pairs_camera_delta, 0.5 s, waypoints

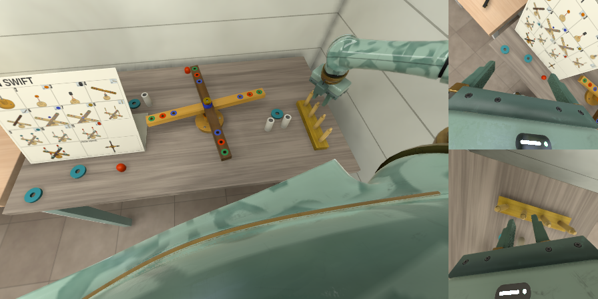R 353 -186 671, 20 32 93, 59 71 -37, 34. L -501 23 332, -35 8 93, 73 -61 33, 110. Base. Camera 637, 0 -47 -88

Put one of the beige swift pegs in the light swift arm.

R: position x=+5 y=+23 z=+52 rotation rx=+0.5 ry=-0.2 rz=-0.7 | L: position x=+0 y=+0 z=+0 | base forward=+0 left=+0 turn_left=+0.0
